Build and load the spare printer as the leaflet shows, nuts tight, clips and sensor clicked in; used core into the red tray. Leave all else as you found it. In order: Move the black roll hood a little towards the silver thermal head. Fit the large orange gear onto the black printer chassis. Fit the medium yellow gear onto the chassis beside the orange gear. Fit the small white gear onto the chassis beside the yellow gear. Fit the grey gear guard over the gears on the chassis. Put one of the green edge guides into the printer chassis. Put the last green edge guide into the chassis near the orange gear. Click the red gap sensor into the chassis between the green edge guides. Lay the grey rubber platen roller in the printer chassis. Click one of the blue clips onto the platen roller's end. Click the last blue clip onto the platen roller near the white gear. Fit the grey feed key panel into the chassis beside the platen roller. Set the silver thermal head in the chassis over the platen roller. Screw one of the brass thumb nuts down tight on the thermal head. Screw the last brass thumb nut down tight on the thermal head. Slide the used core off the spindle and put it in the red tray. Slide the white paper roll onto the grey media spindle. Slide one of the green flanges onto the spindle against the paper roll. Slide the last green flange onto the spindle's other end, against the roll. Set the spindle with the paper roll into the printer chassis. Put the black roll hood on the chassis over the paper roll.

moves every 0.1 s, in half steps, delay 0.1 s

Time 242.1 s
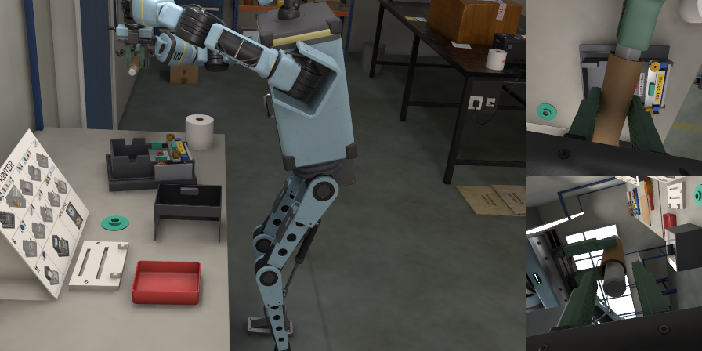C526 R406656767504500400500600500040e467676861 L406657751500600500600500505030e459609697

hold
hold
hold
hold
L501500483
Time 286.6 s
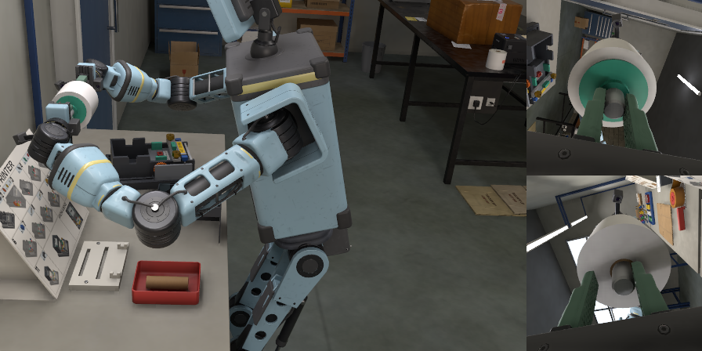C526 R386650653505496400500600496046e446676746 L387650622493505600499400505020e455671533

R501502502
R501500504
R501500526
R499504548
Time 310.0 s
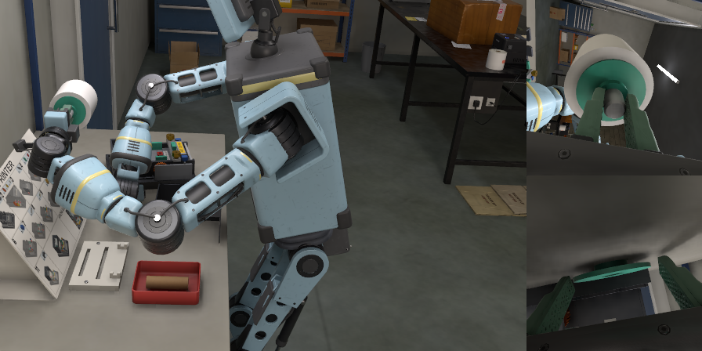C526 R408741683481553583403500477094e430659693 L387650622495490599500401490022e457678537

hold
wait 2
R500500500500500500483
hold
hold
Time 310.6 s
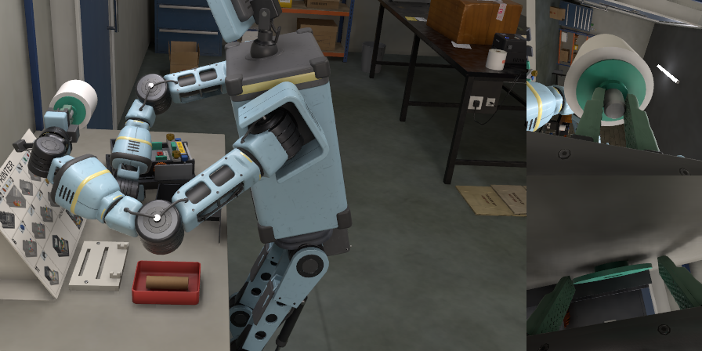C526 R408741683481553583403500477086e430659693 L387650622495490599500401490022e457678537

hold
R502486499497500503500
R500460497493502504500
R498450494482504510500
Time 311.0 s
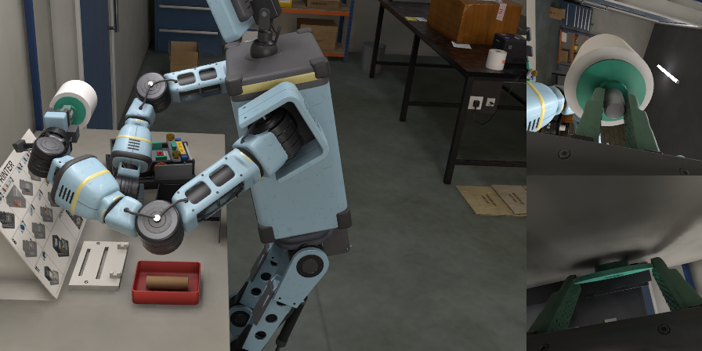C526 R408739683480554582403499477079e430658694 L387650622495490599500401490022e457678537

R497460490464506523500
R497476487452508530500
R494484484448510531500e494460570
R494492481445512528500e500470571
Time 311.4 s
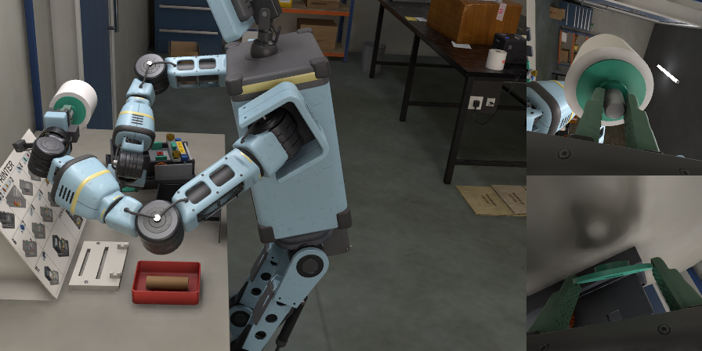C526 R407732681473571565404477486079e427648705 L387650622495490599500401490022e457678537

R494494481445514525500
R494496481446514523500
R494500481443514522500
R494502481443516520500
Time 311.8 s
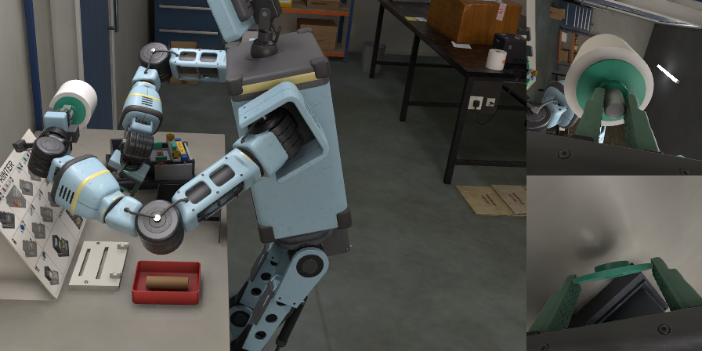C526 R406731676463586536410458510079e428644721 L387650622495490599500401490022e457678537

R494504481445516518500
R495504478443516517500e527522572
R495506478441516514500e533528572
R495506478439516512500e538538573
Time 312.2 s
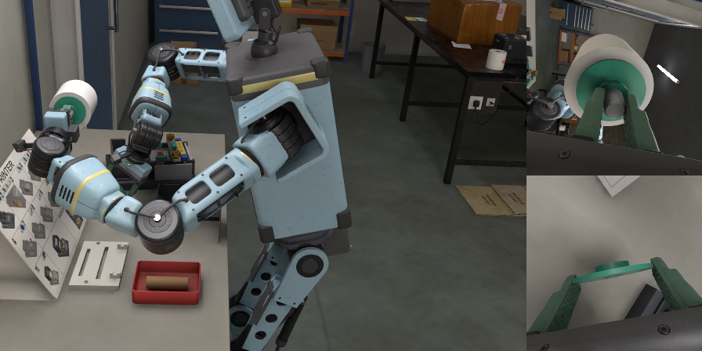C526 R405731672454589503419457540079e433648737 L387650622495490599500401490022e457678537

R496510480440514509500
R496510480440514507500
R494510481439514505500
R494508481440512504500
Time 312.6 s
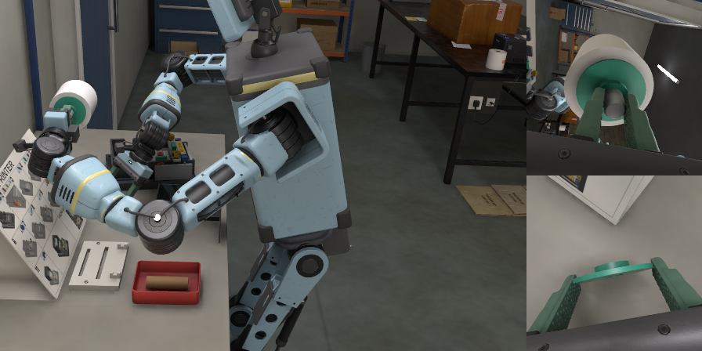C526 R404733667447580470427476565079e442657752 L387650622495490599500401490022e457678537

R496508483444510503500
R497506487459506501500
hold
hold
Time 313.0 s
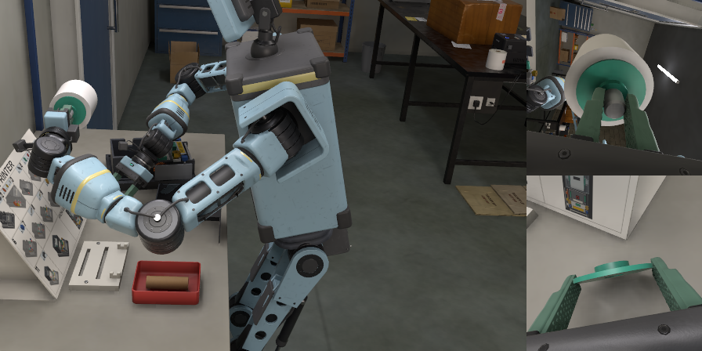C526 R403734664444564448432500573079e453669761 L387650622495490599500401490022e457678537

hold
hold
hold
R501510502e497502497
R503518500502502499500e495504494
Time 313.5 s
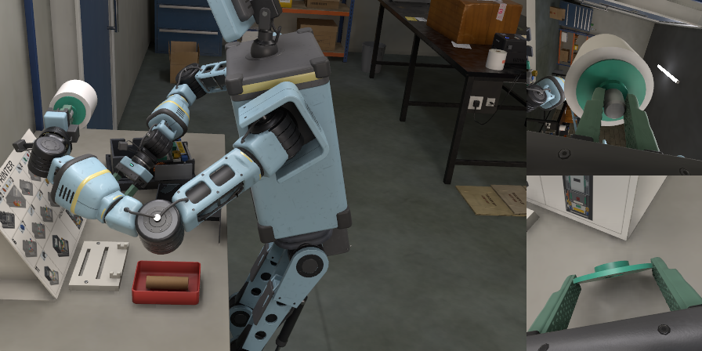C526 R403734664444564448432500573079e454669761 L387650622495490599500401490022e457678537

R505516503508502491500
R509512508517500480500
R511508509523500475500
R512506508523500475500
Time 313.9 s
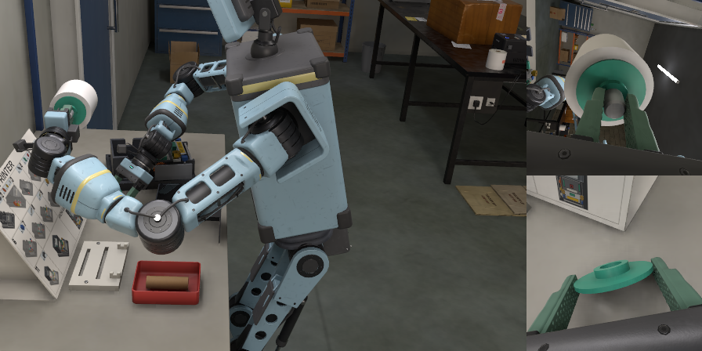C526 R404737665450573454432500574079e448664758 L387650622495490599500401490022e457678537

R513508510523500475500
R512508511523500475500
R511506509523500475500e465458462
R511508507523500475500e466462458
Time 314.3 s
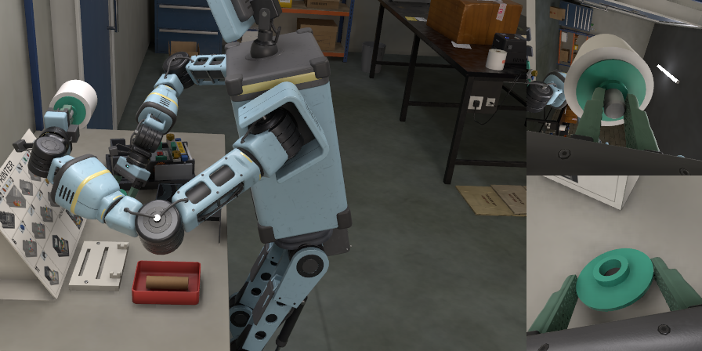C526 R406739667463586466432500574079e443658753 L387650622495490599500401490022e457678537

R508510506523500475500e471470457
R508510506522500476500e474478457
R508510506522500476500
R508512506523500475500
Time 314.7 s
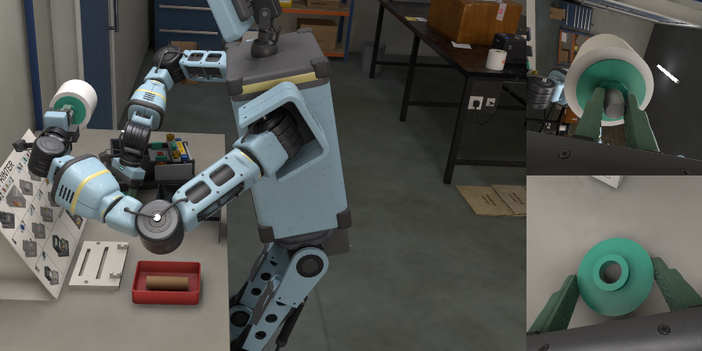C526 R408741668480596481432500573079e436651744 L387650622495490599500401490022e457678537

R507510505523500475500
R507510502520500477500
R506506500511500485500
hold
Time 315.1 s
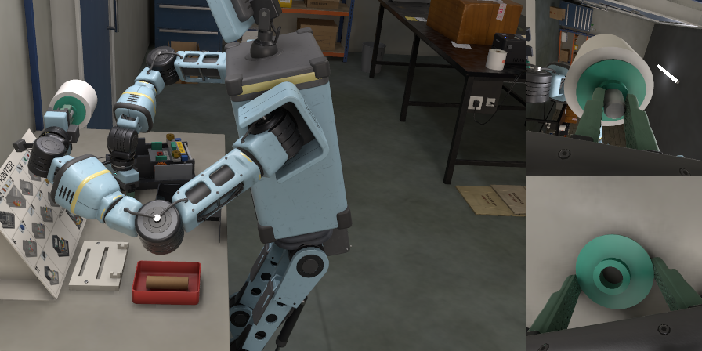C526 R409744669497600498432500573079e432650735 L387650622495490599500401490022e457678537

R501500502502500499500
hold
hold
R500502500501500502511
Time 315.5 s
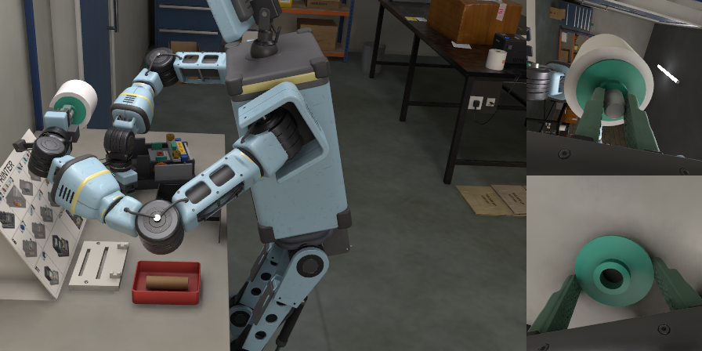C526 R410744669501600500432501573079e432650733 L387650622495490599500401490022e457678537

hold
hold
R500500500
R500496500
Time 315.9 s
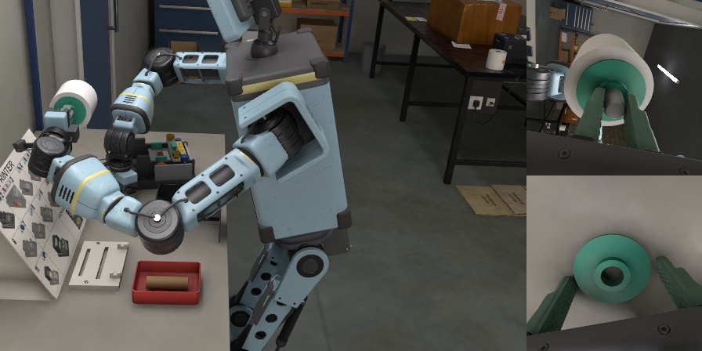C526 R410744670500600500432500573090e432650733 L387650622495490599500401490022e457678537

R500472500
R499444498
R497432497e501456510
R498436494e500458506
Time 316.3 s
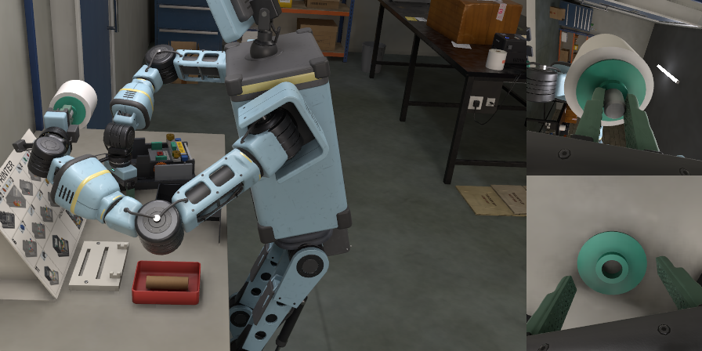C526 R409738669500600500432500573090e432647734 L387650622495490599500401490022e457678537

R499460496e501476504
R500486497e501492502
hold
hold
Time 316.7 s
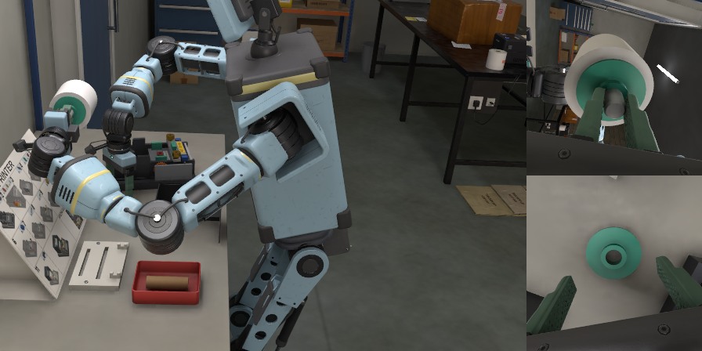C526 R409729669500600500432500573090e432641735 L387650622495490599501401490022e457678537

R500524500499500498464
R500544500
R500552500
R500544500
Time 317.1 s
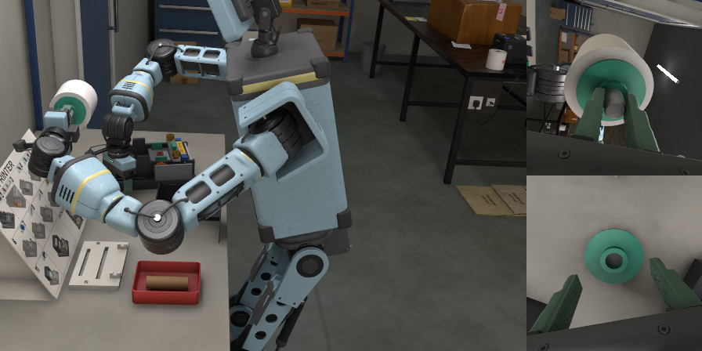C526 R409734669501600500432501573069e432645734 L387650622495490599500401490022e457678537

R500536500
R500528500
R500516500
hold
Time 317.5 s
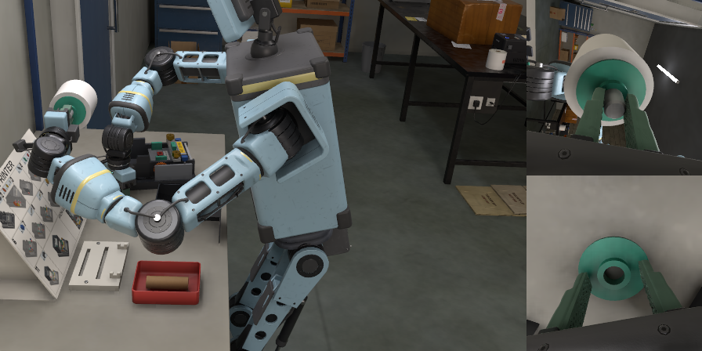C526 R409742669501600500432501573054e432650733 L387650622495490599500401490022e457678537

R502500499
hold
R503500500500500500460
R501500502500500500460
R500500500500500500460
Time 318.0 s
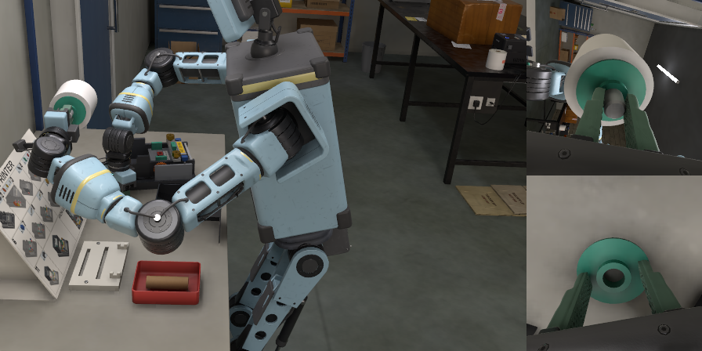C526 R409743668500600500432501573046e432650733 L387650622495490599500401490022e457678537

R500500500500500500490
R500494500500500500490e499490498
R498466501497502500490e499474508
R496434498492504499500
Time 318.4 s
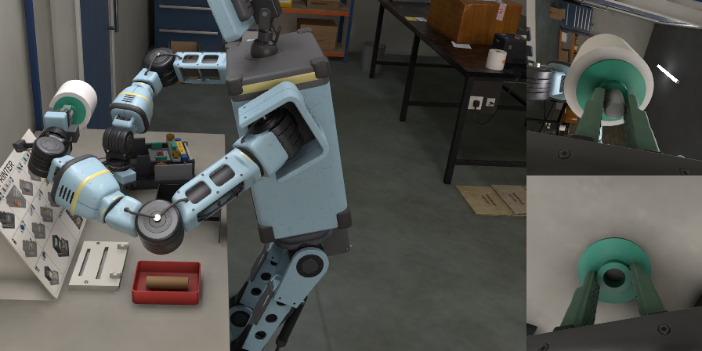C526 R409742669501600500432501573035e431650733 L387650622495490599500401490022e457678537

R487418500476510497500
R480412501461516494500
R477418504454520492500
R474426504450520490500
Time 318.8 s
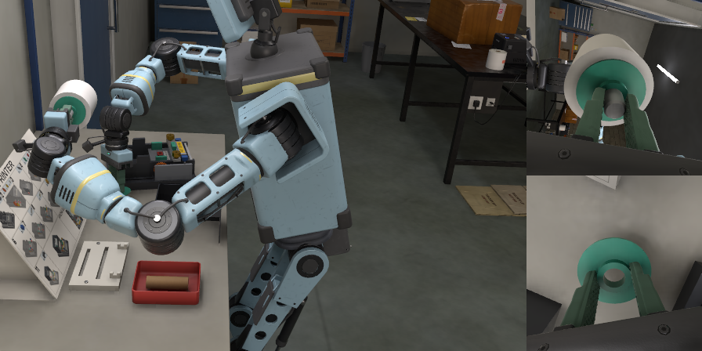C526 R405724669502598479439518577035e437644748 L387650622495490599500401490022e457678537

R474430501450520487500e540510563
R473428502450520487500e537512553
R473426502450518485500e535518544
R473428505450518482500
